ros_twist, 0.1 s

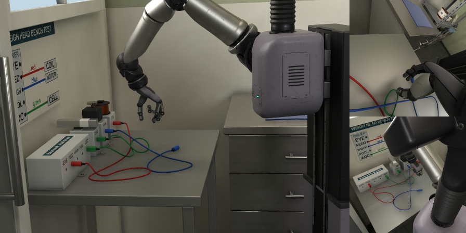R 378 -371 980, 21 -8 -97, -98 -1 -21, 28, tips 12 19 104, 19 59 106, 5 59 105, -8 33 55. Base. Camera 571 1466 1418, -15 -96 -23, -99 16 -5

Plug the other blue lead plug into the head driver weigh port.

twist: {linear: {x: -0.126, y: 0.114, z: -0.048}, angular: {x: 0.14, y: 0.37, z: -1.51}}
gripper: {position: 0.028}
thumb: {thumb_x: 0.000, thumb_y: 0.000, thumb_z: 0.000}
index: {index_x: 0.000, index_y: 0.000, index_z: 0.000}
middle: {middle_x: 0.000, middle_y: 0.000, middle_z: 0.000}
ring: {ring_x: 0.000, ring_y: 0.000, ring_z: 0.000}
cmd_vel: {linear: {x: 0.000, y: 0.000}, angular: {z: 0.00}}
